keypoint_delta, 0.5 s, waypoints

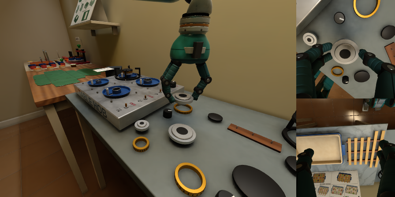R 399 -32 -308, 0 100 1, -71 0 71, 126, tips 0 -75 146, 12 74 147, -12 74 147. L 96 132 292, -1 100 0, 100 1 9, 50, tips 0 34 145, 12 -33 147, -12 -33 147. Base. Head 45 26. Camera 242, 0 44 90, 100 0 0

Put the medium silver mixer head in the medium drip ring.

R500500500500499500500500500 L334479612482501496512500499t500491498i500507499m500508499 B500500500 E499500
